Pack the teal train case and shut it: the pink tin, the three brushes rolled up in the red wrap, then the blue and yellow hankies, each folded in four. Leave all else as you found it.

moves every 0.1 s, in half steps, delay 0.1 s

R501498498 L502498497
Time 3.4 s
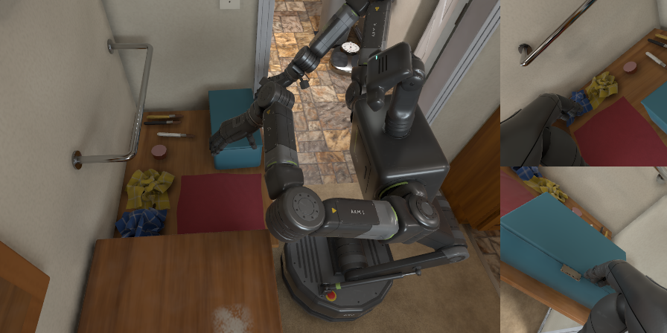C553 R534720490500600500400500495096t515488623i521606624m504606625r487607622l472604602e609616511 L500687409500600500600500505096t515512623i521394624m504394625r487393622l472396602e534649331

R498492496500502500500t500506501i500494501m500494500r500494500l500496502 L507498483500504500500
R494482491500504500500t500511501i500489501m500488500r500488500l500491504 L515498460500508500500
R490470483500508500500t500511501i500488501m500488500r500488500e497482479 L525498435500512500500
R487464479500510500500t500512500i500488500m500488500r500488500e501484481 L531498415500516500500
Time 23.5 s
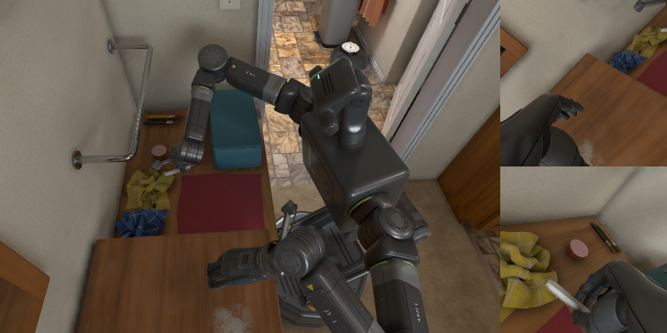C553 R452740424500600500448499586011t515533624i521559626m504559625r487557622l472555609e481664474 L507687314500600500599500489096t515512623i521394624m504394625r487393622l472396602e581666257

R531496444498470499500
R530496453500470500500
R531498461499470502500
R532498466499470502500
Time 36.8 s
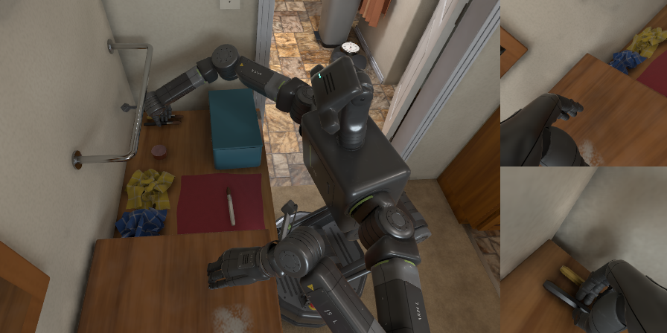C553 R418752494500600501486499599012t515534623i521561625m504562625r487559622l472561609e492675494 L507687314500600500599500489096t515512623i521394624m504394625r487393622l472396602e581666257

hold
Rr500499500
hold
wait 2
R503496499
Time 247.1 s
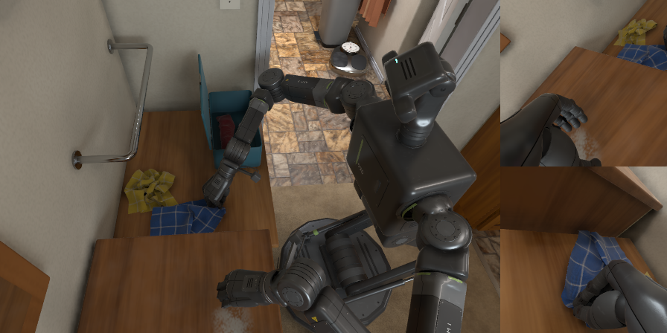C553 R487753396500600500433500426000t514543624i521547625m504547626r487547622l472549609e533693486 L510701307500600500598500478055t515488624i521418625m504418625r488418621l473416609e589679253

hold
Ri495492496
Rt503516492
R502500501
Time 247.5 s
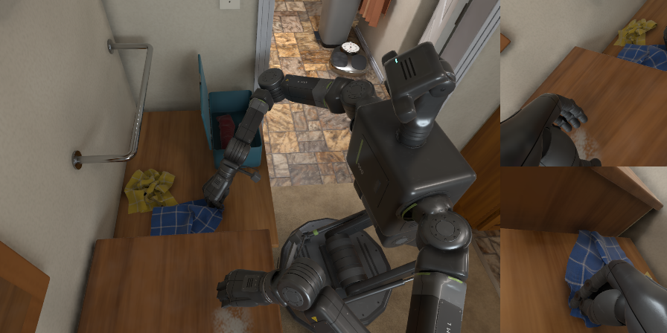C553 R487753396500600500433500426000t515553621i525545624m504545624r487547622l472549609e533693486 L510701307500600500598500478055t515488624i521418625m504418625r488418621l473416609e589679253

Ri496490495
hold
R502502501
Ri495492496
hold
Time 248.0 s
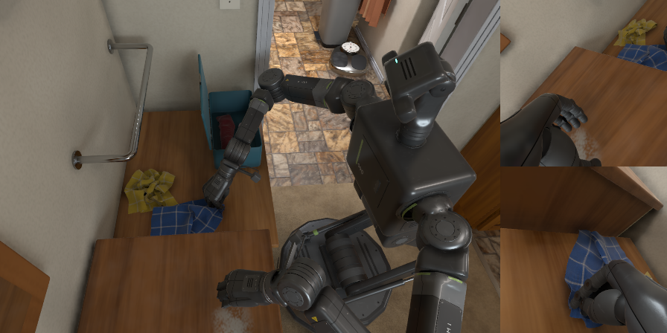C553 R487753396500600500433500426000t515555621i525545623m504544624r487547622l472549609e533693486 L510701307500600500598500478055t515488624i521418625m504418625r488418621l473416609e589679253

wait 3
R502494501
R502488501
R502482501
R502478501
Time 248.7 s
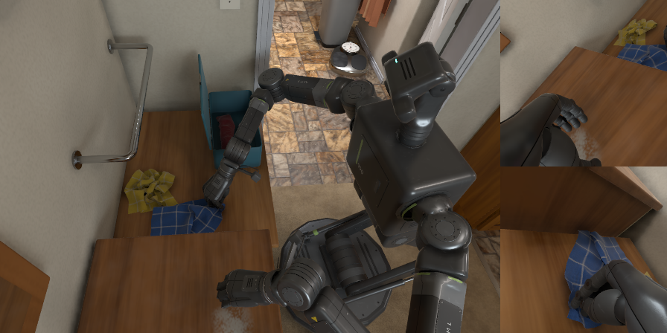C553 R487752396501600500433500426000t515555620i524546624m504544624r487547622l472549609e533692487 L510701307500600500598500478055t515488624i521418625m504418625r488418621l473416609e589679253

R502476501
R502480501
R502486501
hold
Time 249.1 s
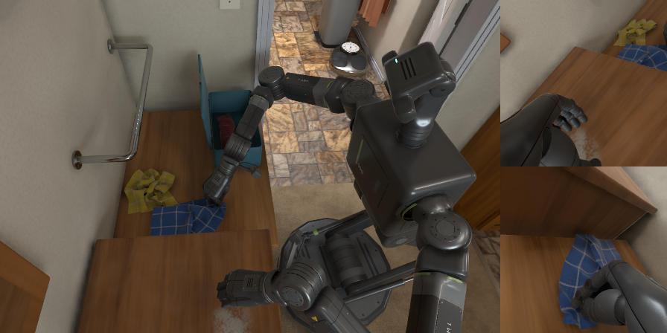C553 R487748396500600500433500426000t515556620i524546624m504544624r487547622l472549609e533691487 L510701307500600500598500478055t515488624i521418625m504418625r488418621l473416609e589679253

hold
Rt500488504i497504502m500505502r500502500l500501500
Rm500507502r500504500l500504500
Rt500488504i498503501
Rt500489503m500505501
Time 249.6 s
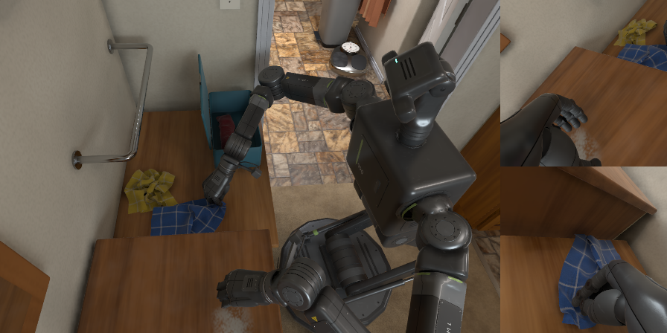C553 R487748396500600500433500426000t514554621i523550625m504545624r487549622l472550609e533691487 L510701307500600500598500478055t515488624i521418625m504418625r488418621l473416609e589679253

Rt499490502i501500500
hold
Rt498491502m499504502
Rt498492501
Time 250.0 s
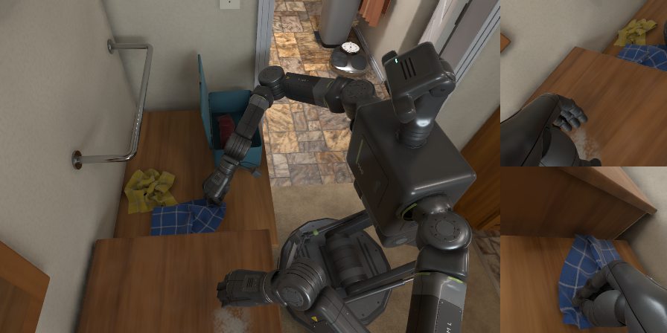C553 R487748396500600500433500426000t515554619i523549625m504546623r487551622l472553609e533691487 L510701307500600500598500478055t515488624i521418625m504418625r488418621l473416609e589679253

Rt497492502i501501501
Rt497492502
Rt497493502i502503501
Rt496493501m499505503
Rt496493501
Ri502504501m498505503
R500498500499504502500t495487502i503508502m498509504r500505501l499504501
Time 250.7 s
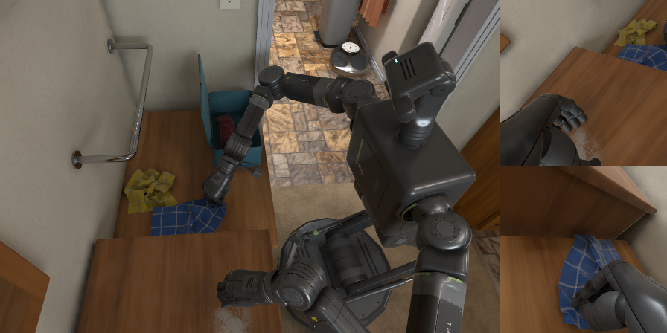C553 R487748396500600500433500426000t514552618i524548625m504545623r487551622l472553609e533691487 L510701307500600500598500478055t515488624i521418625m504418625r488418621l473416609e589679253

R497498501499510502500t495474503i503520504m497521505r500511500l499515501
R496500499499514502500t495465503i505532504m498532504r500521500l500525500
R492500497499516502500t496466502i503526503m500527501r499524501l501519500
R492498497498520503500t500482500i501518501m501514499r500516500
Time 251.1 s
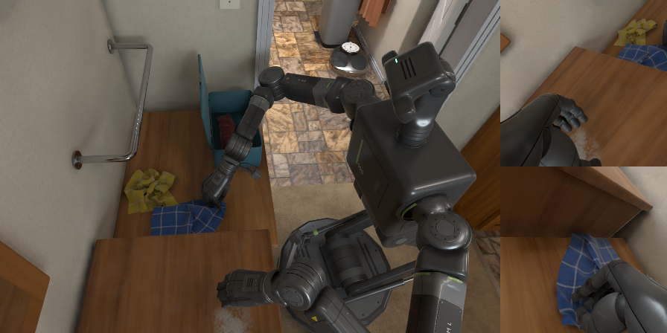C553 R487748396500600499428499430016t510531621i527562628m501563627r487562622l471567611e533692487 L510701307500600500598500478055t515488624i521418625m504418625r488418621l473416609e589679253

R491498499499522504500t502493501i499509499m502506499r501508499l501506499
R491500499499520504500i497503499
R492500497498518503500t502500502i498504499
R494498498499516502500t502501501i498506498
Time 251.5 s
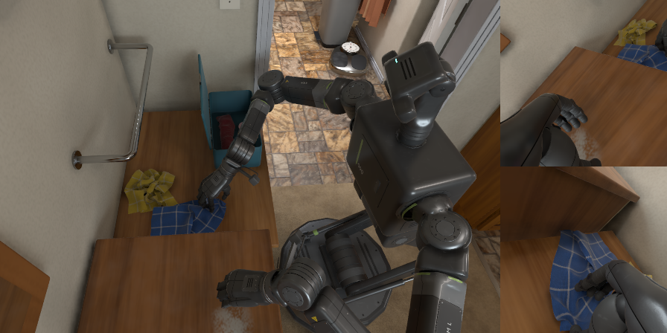C553 R484748396497600498419497441048t511513622i526574630m503578626r488578622l472580610e533694485 L510701307500600500598500478055t515488624i521418625m504418625r488418621l473416609e589679253

R496498499499512502500t502501501i498505498
Rt502501501i498505498
Ri498503498
Ri499500498m501500499
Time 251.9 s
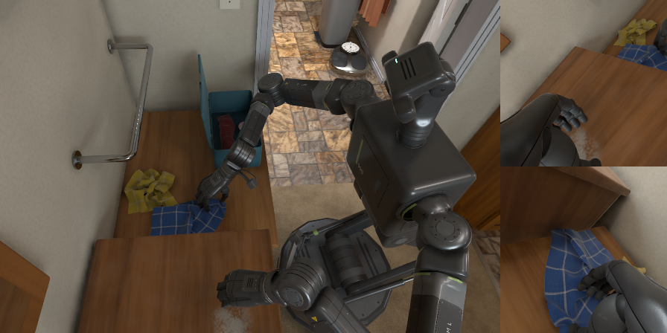C553 R483748395496600498414496448049t513514623i523578628m503579626r488579622l473581609e532696484 L510701307500600500598500478055t515488624i521418625m504418625r488418621l473416609e589679253

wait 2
Rt501501501i499500499
hold
Ri499500500
hold
R502500501500502500500
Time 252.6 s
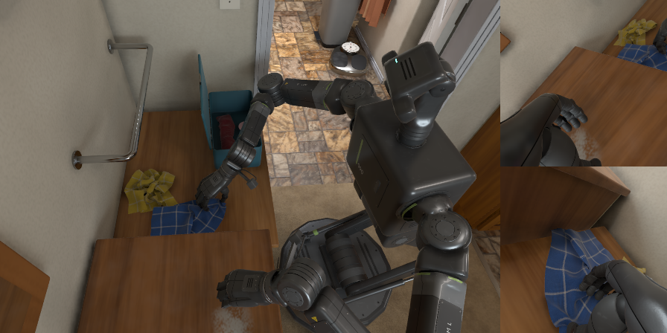C553 R483748395496600498415495448048t515515624i521578625m504579625r488579622l473581609e532696484 L510701307500600500598500478055t515488624i521418625m504418625r488418621l473416609e589679253

R502508501
R502514501
R500516500
R500512500
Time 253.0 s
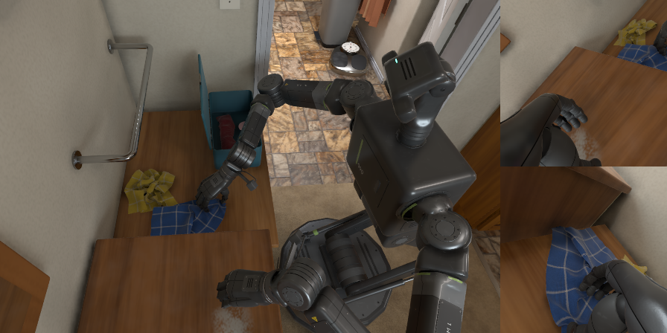C553 R483751395496600498414496449048t515515624i521578626m504579625r488579622l473581609e533697484 L510701307500600500598500478055t515488624i521418625m504418625r488418621l473416609e589679253

hold
hold
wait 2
R502500501
R502502501
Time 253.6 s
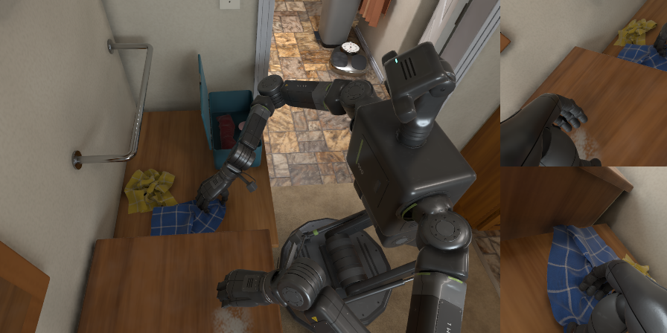C553 R483752395496600498414495449048t515516624i521578626m504579625r488579622l473581609e533698483 L510701307500600500598500478055t515488624i521418625m504418625r488418621l473416609e589679253

R502504501
R502504501
R502506501
hold
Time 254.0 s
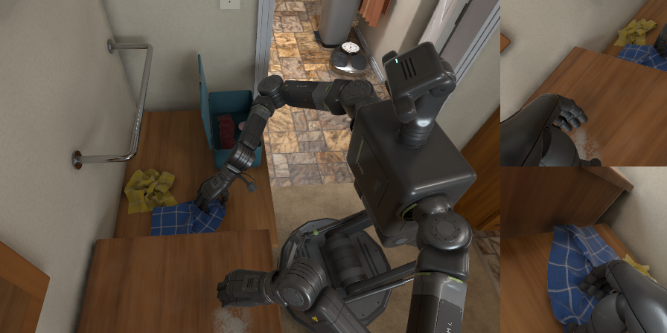C553 R483752395496600498414495449048t515515624i521578626m504579625r488579622l473581609e533698483 L510701307500600500598500478055t515488624i521418625m504418625r488418621l473416609e589679253

Rt501500500
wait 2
R502504501500500500500
R502504501502500497500
R502506501503500495500
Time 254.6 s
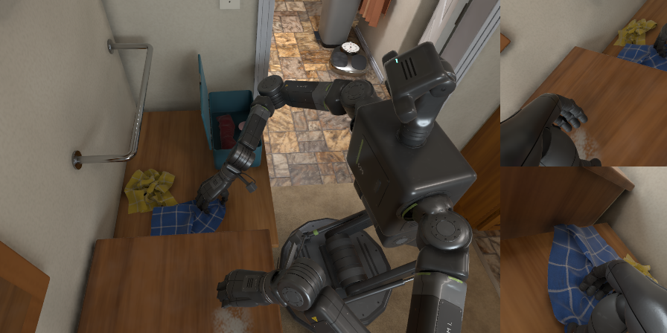C553 R483753395497600498414496449048t514515624i521578626m504579625r488579622l473581609e533698483 L510701307500600500598500478055t515488624i521418625m504418625r488418621l473416609e589679253

R500504500503500495500t502500500
R502504501503500495500
hold
Rt500500501
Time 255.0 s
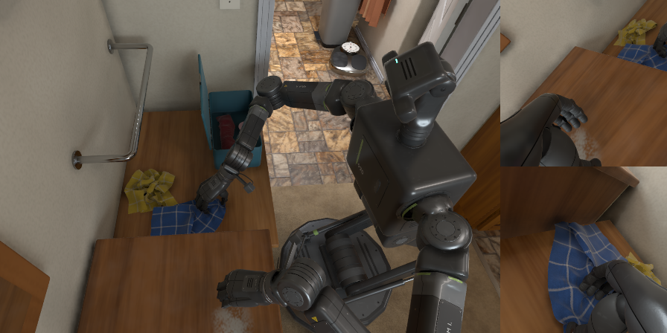C553 R483753395500600501414501449048t516515624i521578625m504578625r488579622l473581609e531697482 L510701307500600500598500478055t515488624i521418625m504418625r488418621l473416609e589679253

Rt499500500
hold
Ri501501500
Rm499500501
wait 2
Rt500504500i500496500m500497501r500496500l500496500
Rt500505500i500495500m500495500r500495500l500495500
Rl500495500
Rt500504500i500495500m500495500r500495500l500495500
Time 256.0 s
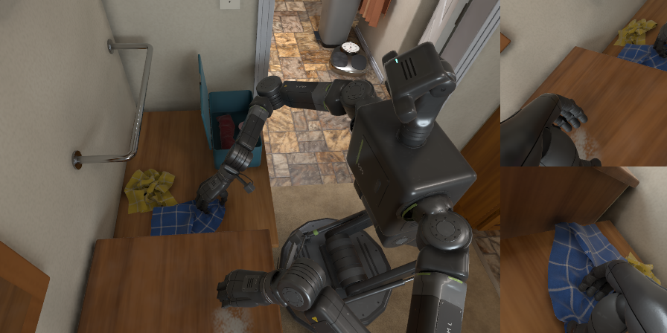C553 R483753395500600500414500449043t515518624i521576625m504576625r488576622l472578609e531697482 L510701307500600500598500478055t515488624i521418625m504418625r488418621l473416609e589679253

Rt500504500i500495500m500495500r500495500l500495500
R503506502i500495500r500495500l500495500
Rt500504500i500495500m500495500r500495500l500495500
Rt500504500i500495500m500496500r500495500l500495500
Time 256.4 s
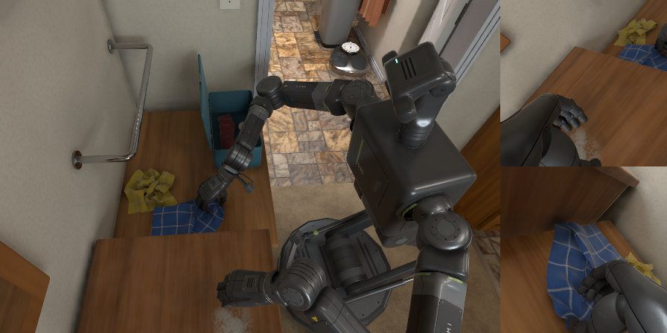C553 R483753395500600500414500449033t515522624i521571625m504571625r488570622l472572609e531697482 L510701307500600500598500478055t515488624i521418625m504418625r488418621l473416609e589679253

Rt500504500i500495500m500496500r500495500l500495500
R503504502t500504500i500495500m500496500r500495500l500495500
Rt500505500i500495500m500496500r500495500l500495500
Rt500505500i500495500m500496500r500495500l500495500
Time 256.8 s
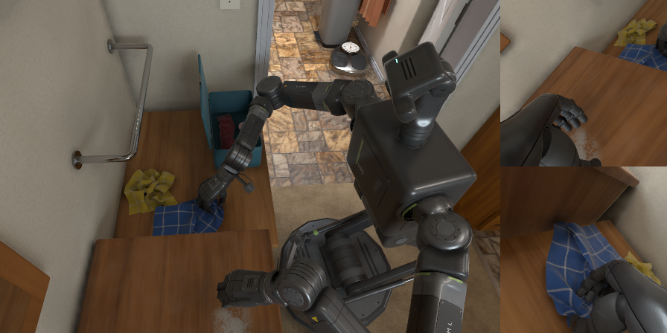C553 R483753395500600500414500449025t515526624i521565625m504566625r488564622l472565609e531697482 L510701307500600500598500478055t515488624i521418625m504418625r488418621l473416609e589679253

R503506502t500505500i500495500m500496500r500495500l500495500
Rt500505500i500495500m500496501r500495500l500495500
R503504502t499505500i500495500m500496501r500495500l500495500
Rt500505500i500494500m500495500r500495500l500495500
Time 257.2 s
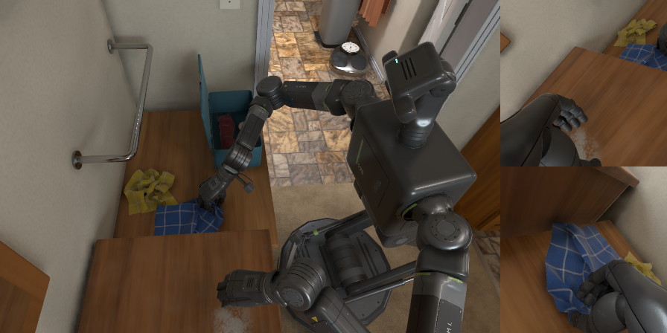C553 R483753395500600500414500449014t515531625i521560626m504561625r488558622l472559609e531697482 L510701307500600500598500478055t515488624i521418625m504418625r488418621l473416609e589679253

Rt500505500i500494500m500495500r500495500l500494500
R503506502t500506500i500494500m500495500r500495500l501494500
Rt500506499i500494499m500495500r500495500l501495500
R503504502t500507499i500493498m500495500r500495500
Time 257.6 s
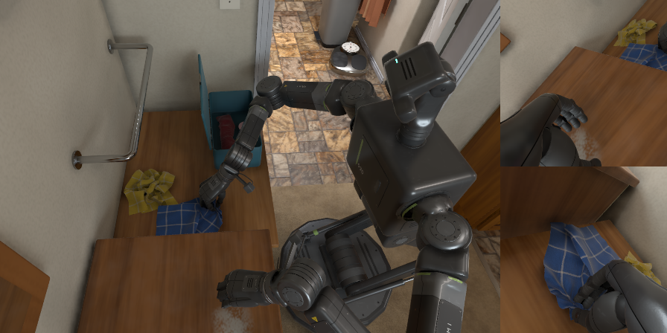C553 R483753395500600501414501449003t515536625i521554626m504555625r488552622l472552609e531697482 L510701307500600500598500478055t515488624i521418625m504418625r488418621l473416609e589679253

Rt500505500m500495500
Rt500502500m500494500
R503506502t500506498i499497499m500498499
Rt502517494i498492497m501496497
